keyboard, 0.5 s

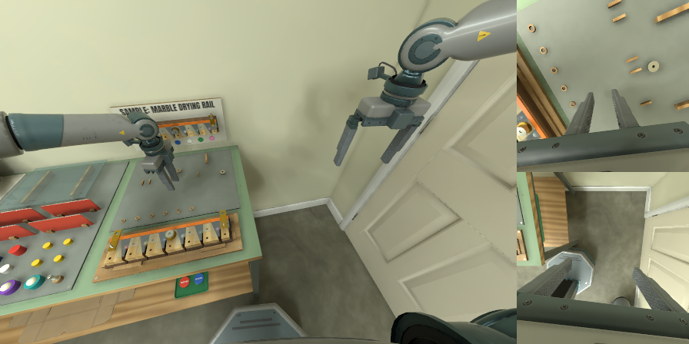R 290 319 361, 0 100 0, 100 0 7, 128. L -344 531 453, 1 100 -1, 3 1 100, 38. Base. Camera 596, 0 72 70, 100 0 0

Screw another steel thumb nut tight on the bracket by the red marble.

L> a28 f20 w101 q42
